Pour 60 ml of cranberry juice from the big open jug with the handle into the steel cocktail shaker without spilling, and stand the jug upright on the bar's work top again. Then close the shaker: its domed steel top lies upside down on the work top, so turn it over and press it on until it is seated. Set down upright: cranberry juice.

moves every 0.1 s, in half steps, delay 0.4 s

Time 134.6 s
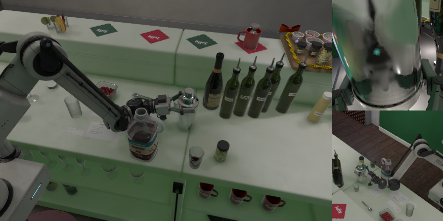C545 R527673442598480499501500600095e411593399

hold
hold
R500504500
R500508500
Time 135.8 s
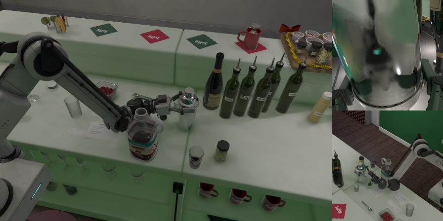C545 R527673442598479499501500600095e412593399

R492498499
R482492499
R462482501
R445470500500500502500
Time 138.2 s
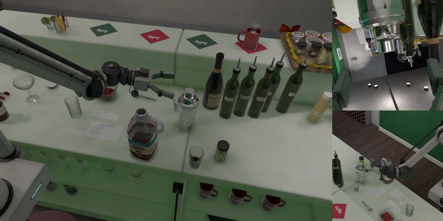C545 R506653442598521499501500600112e379561379

R520536501500500474500
R526546500499500465500
R530550500499500462500
R530554500500500460500
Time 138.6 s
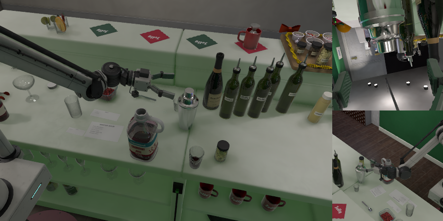C545 R507653443598518499501500600112e381563381

R533556499500500460500
R543556498501500466500
R555552500500500474500
R563544501500500484500
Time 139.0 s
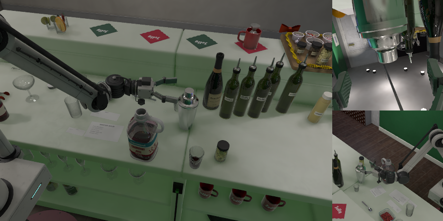C545 R511660443600500499501500600112e393574391

R563536499
R555526500
R542516500
R526508500
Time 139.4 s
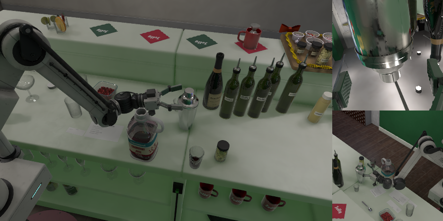C545 R517668442598483499501500600112e404585398

hold
hold
hold
R500500500500500500460
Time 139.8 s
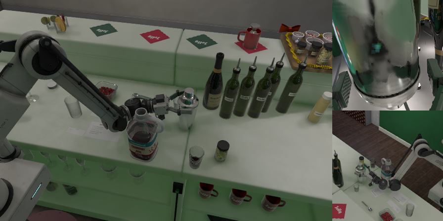C545 R526673442598479499501500600112e411593399

R500500500500500500460
R500500500500500500461
hold
hold
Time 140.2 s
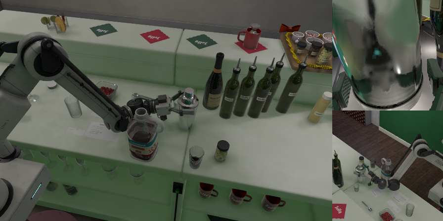C545 R527673442598479499501500600112e412593399

hold
hold
hold
R500492500
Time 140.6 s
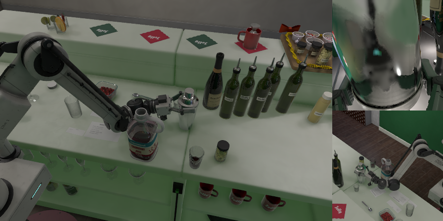C545 R527673442598479499501500600095e412594399

R500484500
R500472500
R500466500
R500466500
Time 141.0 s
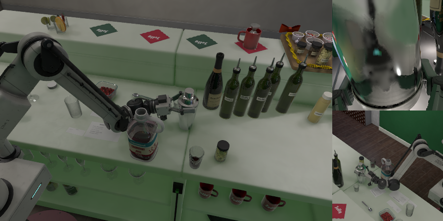C545 R527673442598479499501500600095e411593399

R500470500
R500480500
hold
hold
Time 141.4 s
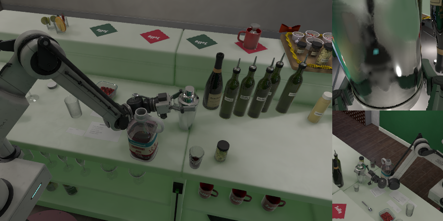C545 R527669442598479499501500600095e409590397

hold
R500502500500500502500
R502504500499500504500
R502504500499500506500
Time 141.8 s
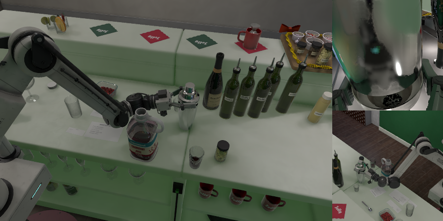C545 R527666442598479499501500600095e408588397

R502506500501500508500
R502506500501500508500
R502508500501500508500
R504508501501500508500
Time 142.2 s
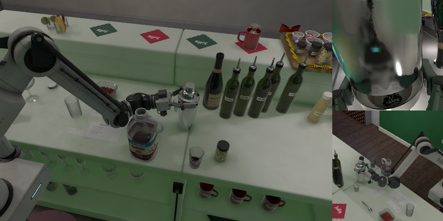C545 R528667442598480499501500600095e408588396

R504508499499500508500
R504506499499500510500
R502506498501500510500
R502508500
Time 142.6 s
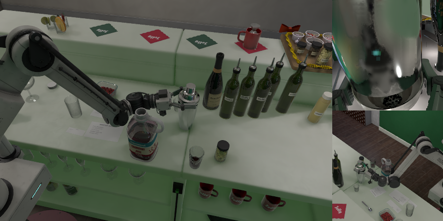C545 R528668442599484499501500600095e407587396

R500512500501500506500
R498514500
R496512499
R492508499
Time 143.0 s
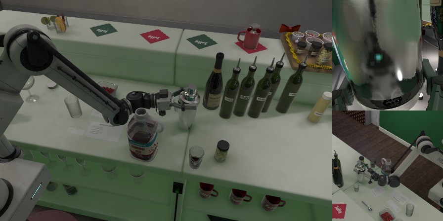C545 R528669442599490499501500600095e407586395

R492506501
R492502501498500498500
R496500499499500496500
R498500500499500494500
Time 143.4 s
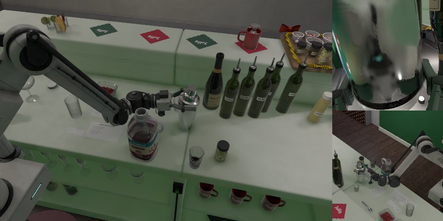C545 R528671442600491499501500600095e407586395

R498500500501500494500
R498502500501500494500
R498500500501500494500
R500500500501500494500
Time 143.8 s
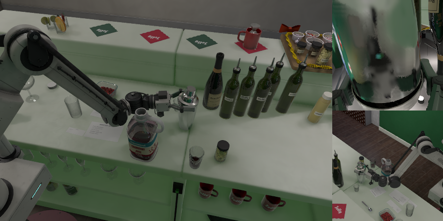C545 R527671442600490499501500600095e407587396

R500500500
R500500500499500494500
R498500500
R498500500499500494500
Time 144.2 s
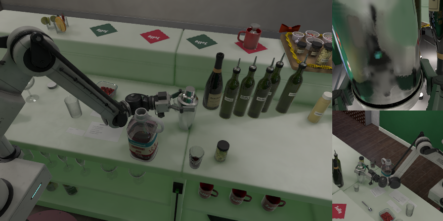C545 R527672442599487499501500600095e408589397

R498500500501500494500
R498502500501500494500
R500502500501500494500
hold
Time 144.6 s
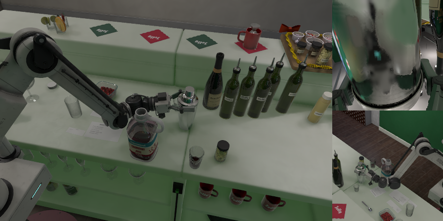C545 R527672442599484499501500600095e409590398

R500500500499500496500
hold
hold
hold
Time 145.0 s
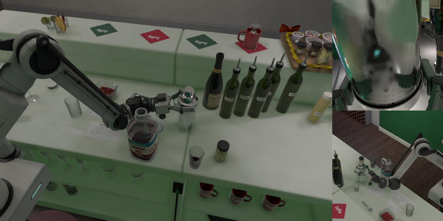C545 R527672442598481499501500600095e410591398

hold
R500502500
R502504500
R502506500
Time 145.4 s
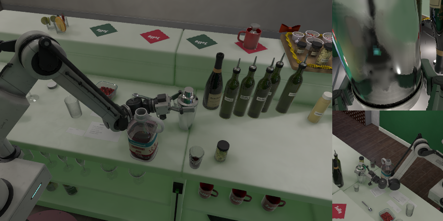C545 R527672442598479499501500600095e411592399

R504508501
hold
hold
hold
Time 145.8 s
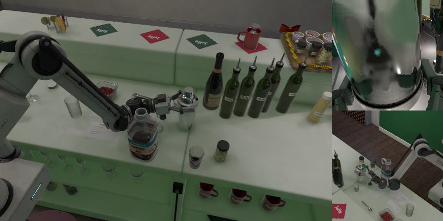C545 R527672442598479499501500600095e411593399

hold
R500502500
R500504500
R500508500
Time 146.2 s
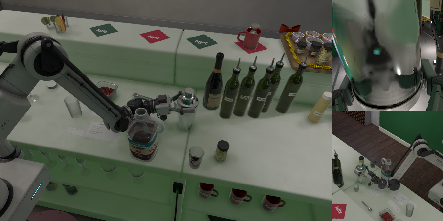C545 R527673442598479499501500600095e411593399

R500512500
R500516500
R500520500
R500522500
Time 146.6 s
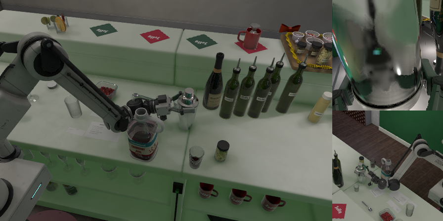C545 R527673442598479499501500600095e412594399

R500524500
hold
hold
hold
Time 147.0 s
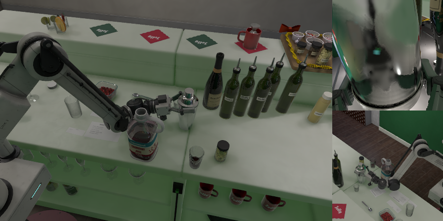C545 R527674442598480499501501600095e412594399

hold
R502506500
R502498500500500498510
R502496500500500498509
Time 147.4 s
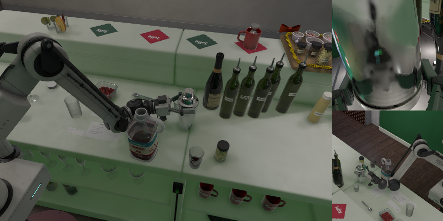C545 R527674442598480500501501600095e412594399

hold
hold
hold
R498496500502500502500
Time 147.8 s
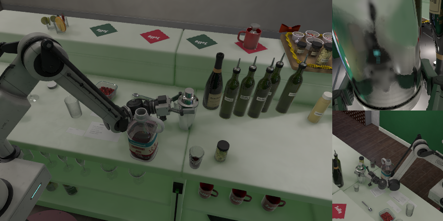C545 R527675442598480499501500600103e412594399

R498490500501500506500
R498482500500500512500
R498478500500500516500
R498474500499500520500
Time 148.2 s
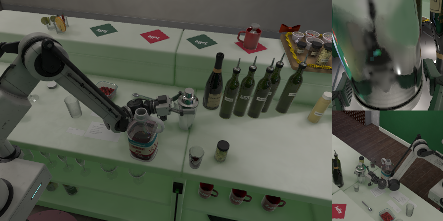C545 R527674442598479499501500600104e412594399

R498474500499500520500
R498476500499500518500
R496480499500500514500
hold
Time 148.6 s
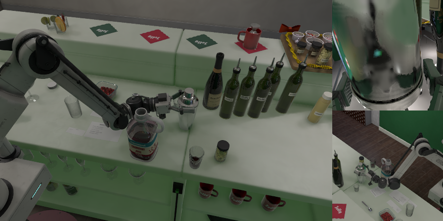C545 R527671442599486499501500600104e408588397

hold
hold
hold
R500500500500500500460
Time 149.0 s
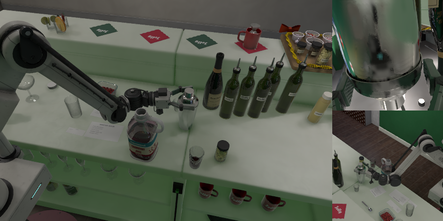C545 R527668442600495499501500600104e403582393

R500500500500500500460
R500500500500500500460
R500500500500500500460
R500500500500500500471
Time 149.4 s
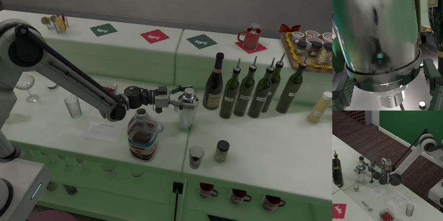C545 R527667442600496499501500600104e403581393

hold
hold
hold
hold
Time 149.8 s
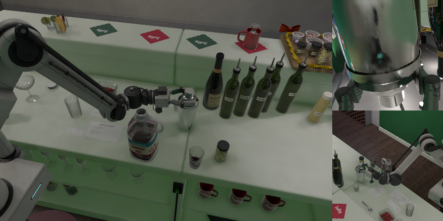C545 R527667442600496499501500600060e403581393

R500502500
R500506500
R500510500
R502514498
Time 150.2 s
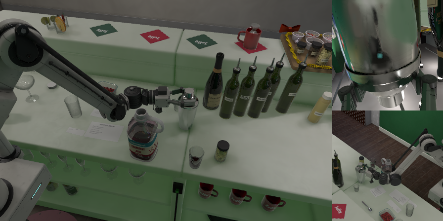C545 R527667442600496499501500600059e403581393

R502518498
R502522498
R502526500
R502528500
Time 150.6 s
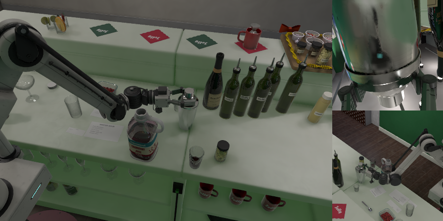C545 R527667442600496499501500600059e403582393

hold
hold
R502524498
R502520498
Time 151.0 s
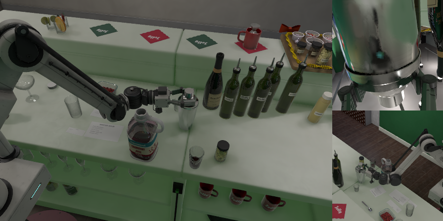C545 R527667442600496499501500600059e404582394

R502514498
R500508498
R500504498
R500500498
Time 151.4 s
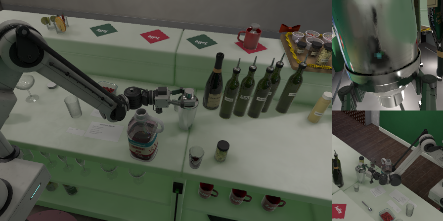C545 R527667442600495499501500600059e404582394

hold
R500500498500500502540
R500500500500500502540
R500500500500500502540
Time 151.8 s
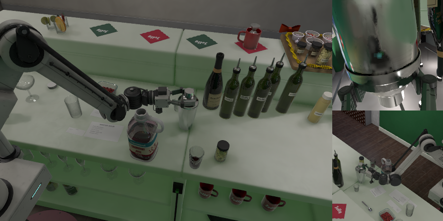C545 R527667442600496499501500600059e403582393

R500500500500500502540
R500500500500500500532
hold
hold
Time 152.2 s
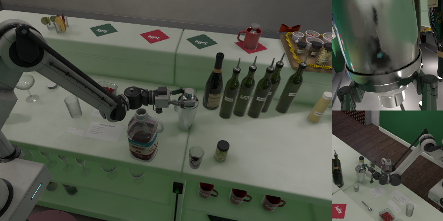C545 R527667442600496499501500600073e403582393

hold
hold
R490498501
R476496501
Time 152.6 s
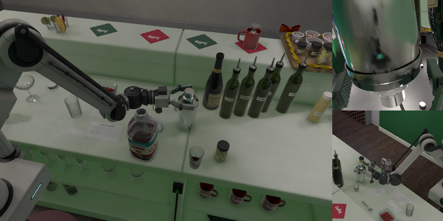C545 R527667442600496499501500600111e403582393

R451488501500500502500
R431480500499500504500
R417464500500500514500
R415450500501500522500
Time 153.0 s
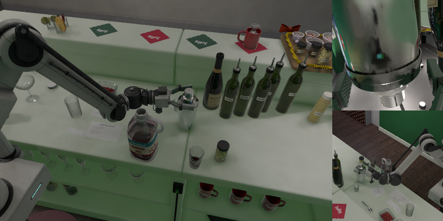C545 R526667442600496499501500600111e402581393

R427440500500500530500
R443440500499500534500
R462450501500500528500
R474464500501500522500
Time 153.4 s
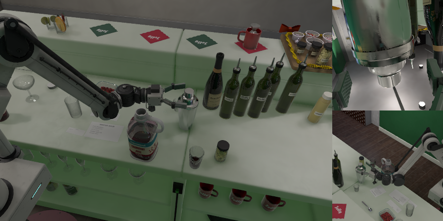C545 R517665442600499500500500600111e397576392

R486480500
hold
hold
hold
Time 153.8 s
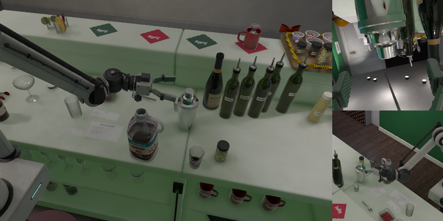C545 R506654442598517499501500600111e380562380

hold
hold
hold
hold
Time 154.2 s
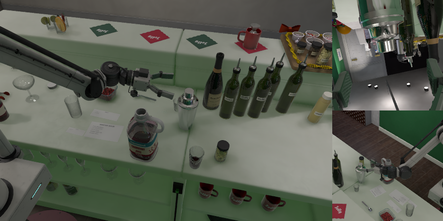C545 R505653442598521499501500600111e378561379

hold
hold
hold
hold
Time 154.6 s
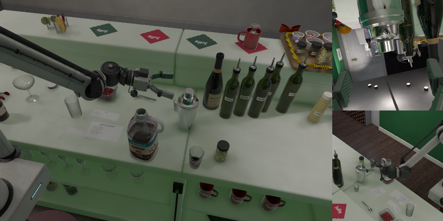C545 R505653442598521499501500600111e378561379

hold
hold
hold
hold
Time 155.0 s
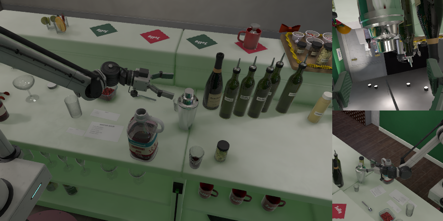C545 R505653442598521499501500600111e378561379

hold
hold
hold
hold
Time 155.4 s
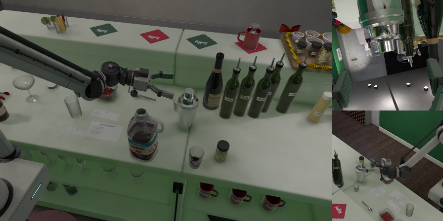C545 R505653442598521499501500600111e378561379

done
